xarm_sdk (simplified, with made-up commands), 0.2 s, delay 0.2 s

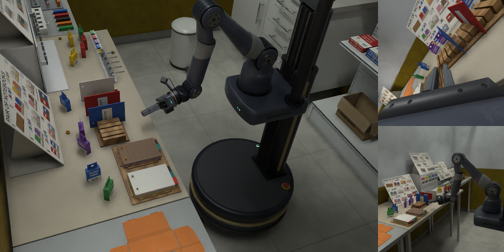R 594 48 81, 96 14 -25, -5 -80 -60, 14. Base. Camera 961 1247 1182, -31 -66 -68, -93 37 7
arm.set_servo_cartesian([594.3, 48.3, 81.2, -113.0, -49.4, -64.1])
arm.set_gripper_position(109)
base.move(0.0, 0.0, 0.0)

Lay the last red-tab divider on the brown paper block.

arm.set_servo_cartesian([610.2, -55.5, 81.8, -127.4, -64.0, -51.3])
base.move(-0.2, -0.2, 0.0)
